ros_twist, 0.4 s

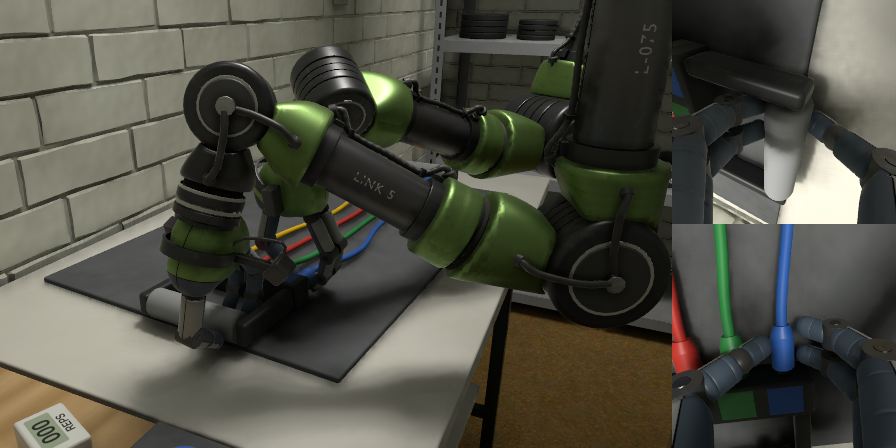R 385 198 31, -7 -15 -99, -100 -4 8, 18, tips 0 -17 143, 12 18 146, -12 16 145. L 397 333 31, 18 -38 -91, -1 92 -39, 27, tips 0 24 144, 12 -19 145, -12 -19 145. Base. Camera 34 751 349, 45 -81 -36, -87 -49 1

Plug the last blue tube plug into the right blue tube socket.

right_twist: {linear: {x: 0.002, y: -0.002, z: 0.001}, angular: {x: 0.20, y: 0.02, z: -0.07}}
right_gripper: {position: 0.020}
right_thumb: {thumb_x: 0.000, thumb_y: -0.002, thumb_z: 0.002}
right_index: {index_x: 0.000, index_y: 0.000, index_z: 0.000}
right_middle: {middle_x: 0.000, middle_y: 0.000, middle_z: 0.000}
left_twist: {linear: {x: 0.000, y: 0.000, z: 0.000}, angular: {x: 0.00, y: 0.00, z: 0.00}}
left_gripper: {position: 0.012}
left_thumb: {thumb_x: 0.000, thumb_y: 0.000, thumb_z: 0.000}
left_index: {index_x: 0.000, index_y: 0.000, index_z: 0.000}
left_middle: {middle_x: 0.000, middle_y: 0.000, middle_z: 0.000}
cmd_vel: {linear: {x: 0.000, y: 0.000}, angular: {z: 0.000}}
